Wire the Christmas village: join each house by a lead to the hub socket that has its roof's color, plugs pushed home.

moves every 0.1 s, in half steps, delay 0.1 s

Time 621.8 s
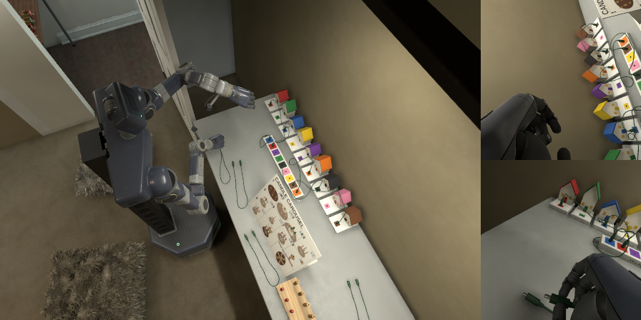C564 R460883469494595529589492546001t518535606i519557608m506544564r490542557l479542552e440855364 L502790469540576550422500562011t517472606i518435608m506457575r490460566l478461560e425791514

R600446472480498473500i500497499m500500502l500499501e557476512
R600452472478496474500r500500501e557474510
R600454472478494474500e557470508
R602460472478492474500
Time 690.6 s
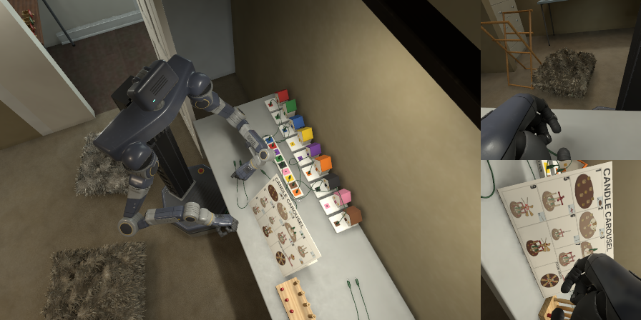C564 R479855330531577444588500548012t518528606i517566608m506544574r490540566l479539559e368836336 L488882422463588528567505574011t517472606i518435608m506457575r490459566l478461560e487845488

L611490510487492511500e563454483
L616486501e575440464
L614486493502502498500
L605490488511506489500
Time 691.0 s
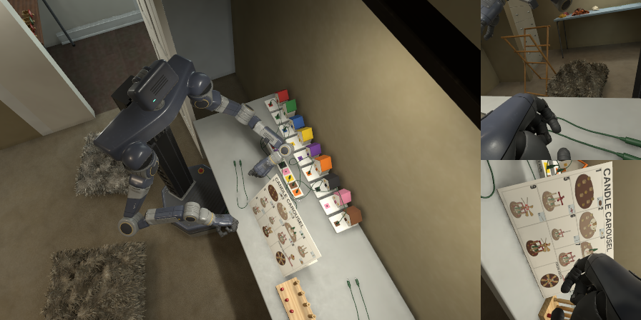C564 R479855330531577444588500548012t518528606i517566608m506544574r490540566l479539559e368836337 L512879422456587520563514577011t517472606i518435608m506457575r490460566l478461560e502833480

L589500485515510485500
L554516494513510487500
L520528502509506491500
L504524506
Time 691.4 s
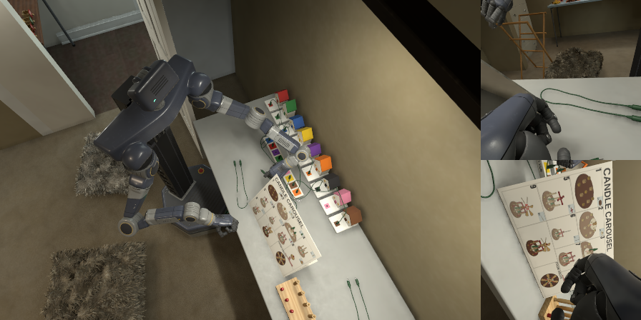C564 R479855329531577444588500548012t518528606i517566608m506544574r490540566l479539559e368836337 L529881420464588531568502573011t517472606i518435608m506457575r490460566l478461560e509823467

hold
hold
L498502502
L496504504
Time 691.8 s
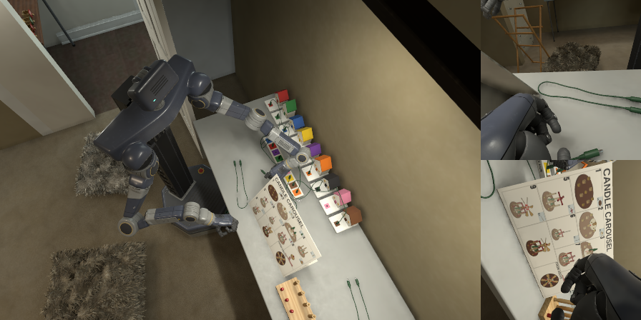C564 R479855330531577444588500548012t518528606i517566608m506544574r490540566l479539559e368836337 L529882420465588532568501573011t517472606i518435608m506457575r490460566l478461560e509823467

L487518513500502500500
L476534524500504500500
L468554531502508500500
L468568531502512498500
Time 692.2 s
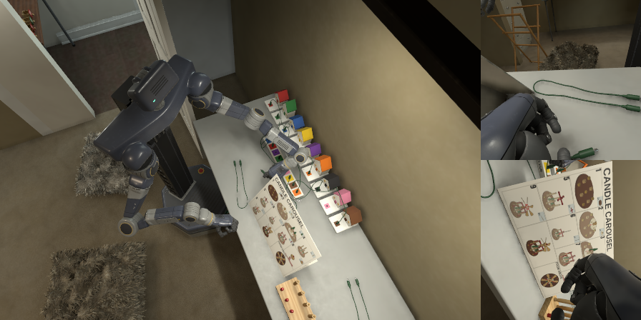C564 R479855330531577444588500548012t518528606i517566608m506544574r490540566l479539559e368836337 L526888424466588533570500572011t517472606i518435608m506457575r490460566l478461560e507827470

L476570524500510498500
L485564517500506500500
L491548509
L496530502
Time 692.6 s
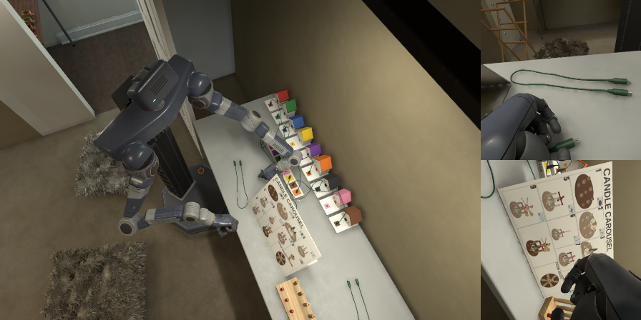C564 R479855330531577444588500548012t518528606i517566608m506544574r490540566l479539559e368836337 L521902429468588535574500567011t517472606i518435608m506457575r490459566l478461560e504830468

L498514500
hold
hold
L500504502i499499500
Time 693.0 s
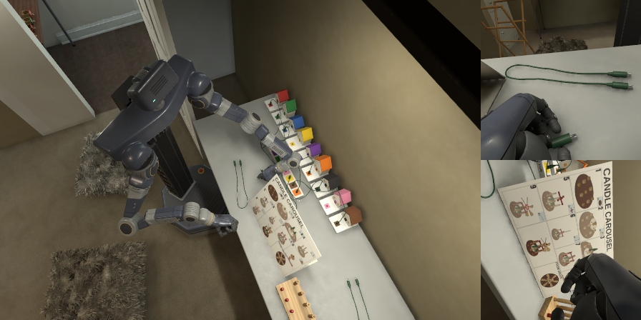C564 R479855330531577444588500548012t518528606i517566608m506544574r490540566l479539559e368836337 L521904429469588535574500567011t518472606i518435607m506457575r490459566l478461560e504830466

hold
Lt499495500i500504500
hold
Lt500496500
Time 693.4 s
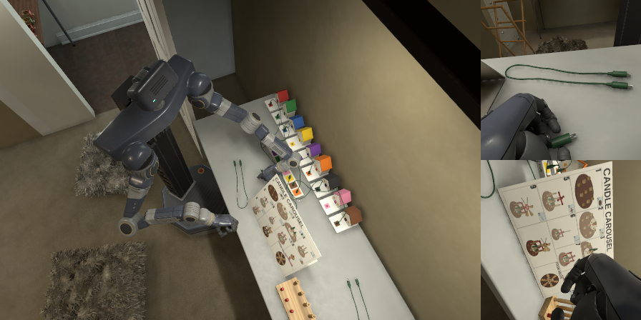C564 R479855330531577444588500548012t518528606i517566608m506544574r490540566l479539559e368836337 L521904429469588535574500567009t518470606i518436607m506457575r490460566l478461560e504830466

Lt500498500i501504500
Li501504500
L498502502t499498501i500504501
Lt499498501i500504501
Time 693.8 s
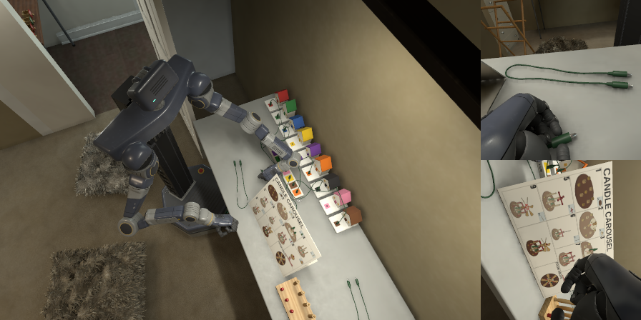C564 R479855330531577444588500548012t518528606i517566608m506544574r490540566l479539559e368836337 L521904429469588535574500567003t518467606i519441607m506457574r490460566l478461560e504830467

Lt500501500i499500500
Lt500498498i500502498m500500499r500500499l501500499
Lt501496497i501504497m500500497r500500497l501500497
Lt500494497i501506497
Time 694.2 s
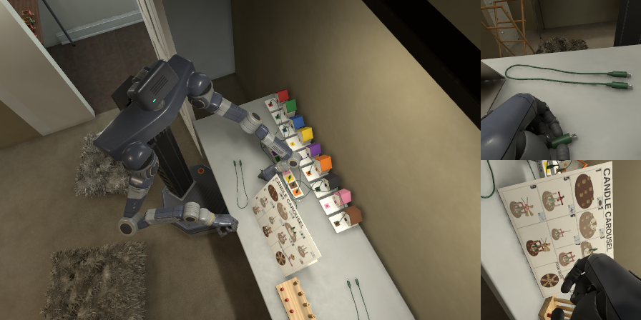C564 R479855330531577444588500548012t518528606i517566608m506544574r490540566l479539559e368836337 L521904429469588535574500567002t518466606i518442607m506457574r490459566l479461559e504831467

L500502500t500496498i500504498m500500497r500500497
Lt500498500i500502500m500500497r500500497l501500497
Lm500500497
Lm500500497r500500497
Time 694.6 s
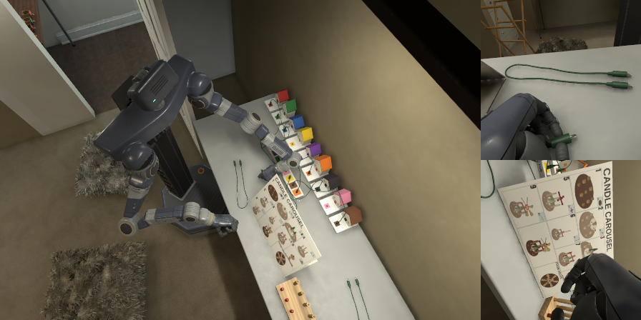C564 R479855330531577444588500548012t518528606i517566608m506544574r490540566l479539559e368836337 L521904429469588535574500567001t518466606i519443607m506457570r490460562l479461556e504830467

L500494502t500497499i500503499m500500497l500499498
L502466500t501496498i501504498m500500497r500499497
L508434499496498496500t500497499i500503499m500500497
L518406505489494491500t500498499m500499498l500499499
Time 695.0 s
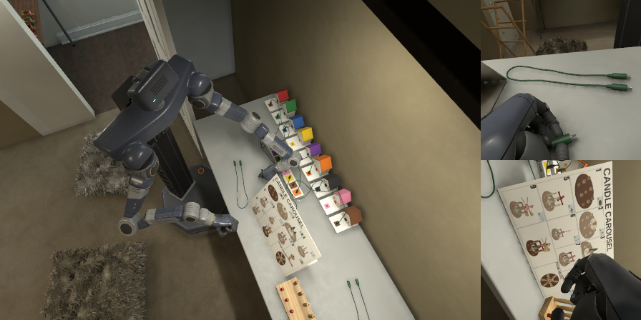C564 R479855330531577444588500548012t518528606i517566608m506544574r490540566l479539559e368836337 L522899428469588535574499567001t518466606i519443608m506457566r491459559l479460553e504831472

L527390514483490485500t500497499r499499499
L534384523478486480500i501504498e498492578
L540388529476482476500t501496498i501504497m500499499r499499499l500499499e496488575
L545396535472480470500t501495498i501505497r500499499e489492569
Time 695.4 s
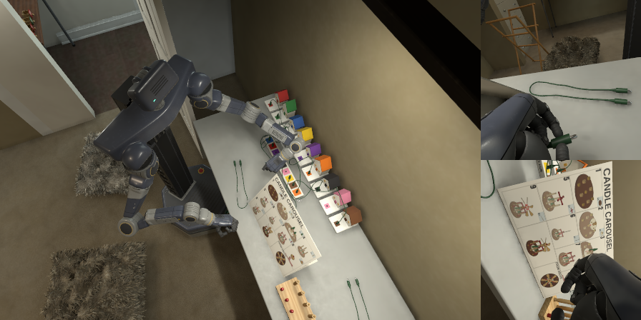C564 R479855330531577444588500548012t518528606i517566608m506544574r490540566l479539559e368836337 L529875431479596520568500573002t517466606i518443608m506456565r490458558l479459552e503830489

L549406542469480464500t501494497i501505497m500499498r500499498e479498566
L552424550467478458500l500500499e467508563
L555446558466476452500t501494497i501505497e452518558
L557468564468474448500t501493497i501506497e440530549
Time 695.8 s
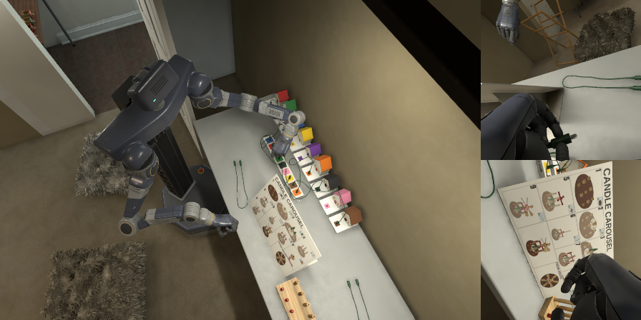C564 R479855330531577444588500548012t518528606i517566608m506544574r490540566l479539559e368836336 L542856440507600494555501583001t518465606i519443607m506455563r490457556l478458551e495833503

L557490568470474448500e429542536
L554512570474476446500t501495498i501505498
L552532570476478446500t501497499i501504499
L547552569480478447500t501496498i501504498
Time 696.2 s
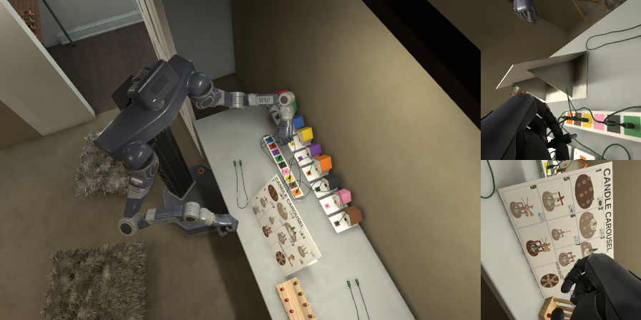C564 R479855330531577444588500548012t518528606i517566608m506544574r490540566l479539559e368836336 L556854454547585478539502592001t518465606i519443607m506455563r490457556l478459551e477844507

L543568565484480451500
L539578559489482455500
L530578548493486464500t500495498i500505498
L516566531496492478500t501494497i501506497
